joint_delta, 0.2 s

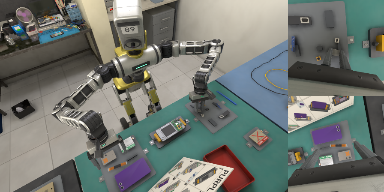R joints 84 60 -56 95 -101 101 27, 506 -348 134, 35 2 -94, 4 -100 0, 110. L joints 100 56 -97 118 -99 75 48, 451 194 19, 31 -9 -95, -27 -96 0, 24. Torso joints 243. Base. Camera 766 -285 763, -59 25 -76, 47 88 -7

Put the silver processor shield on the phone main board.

L512499511498517513492497 B500500500
